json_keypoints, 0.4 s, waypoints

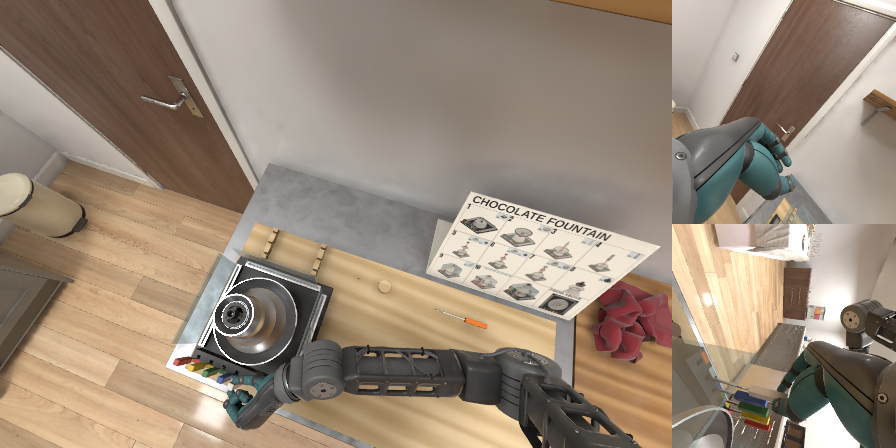R 121 207 208, 28 81 -51, -94 34 1, 2, tips 17 34 124, 18 56 126, 6 45 63, -10 43 56. L 158 490 467, 53 -77 -34, -82 -57 0, 14, tips 15 -32 124, 21 -61 125, 4 -61 125, -13 -61 122. Base. Head 0 68. Camera 217 0 869, 37 0 -93, 0 -100 0
{"right": {"points": [86.9, 110.4, 269.4, 131.3, 203.7, 207.5, 110.7, 211.2, 207.8], "thumb": [16.9, 33.8, 124.3], "index": [17.6, 56.3, 125.6], "middle": [6.4, 45.0, 62.6], "ring": [-10.0, 43.4, 55.8]}, "left": {"points": [93.5, 583.1, 508.1, 143.8, 480.8, 467.0, 171.5, 500.1, 466.9], "thumb": [14.9, -32.3, 124.2], "index": [21.2, -61.3, 125.2], "middle": [3.8, -60.9, 125.2], "ring": [-12.9, -61.2, 121.7]}, "base": [0.0, 0.0, 0.000], "head": [0.000, 1.190]}

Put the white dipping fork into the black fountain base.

{"right": {"points": [86.5, 110.4, 265.4, 130.0, 204.0, 203.5, 111.2, 210.8, 203.8], "thumb": [18.5, 48.8, 119.3], "index": [19.1, 41.4, 119.6], "middle": [6.4, 45.0, 62.5], "ring": [-10.0, 43.5, 55.9]}, "left": {"points": [93.5, 583.4, 508.3, 143.7, 481.0, 467.2, 171.7, 500.5, 467.1], "thumb": [14.9, -32.1, 124.2], "index": [21.3, -61.2, 125.2]}}
